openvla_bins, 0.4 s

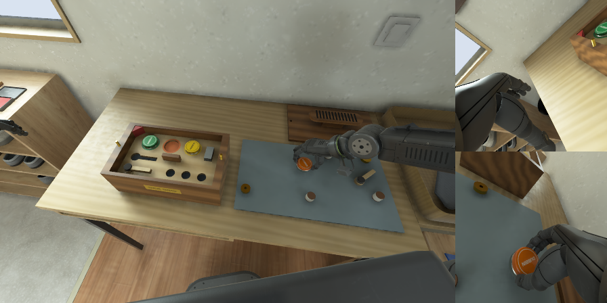R 251 37 656, 0 58 81, -78 -51 36, 41, tips 13 13 104, 20 67 105, 5 67 105, -8 35 47, -19 35 43. L -540 -9 499, 0 58 81, -11 81 -58, 81, tips 13 10 103, 18 -89 104, 3 -90 105, -11 -90 102, -24 -88 86. Base. Head -9 54. Camera 1492, 0 -58 -81

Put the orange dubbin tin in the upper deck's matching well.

61 105 110 128 128 128 84 128 128 128 128 128 128 128 128 128 128 128 128 128 128 128 128 128 128 128 128 128 255 128 128 128 128 128 128 128 128 128 128 128 128 128 128 128 128 128 128 128 128
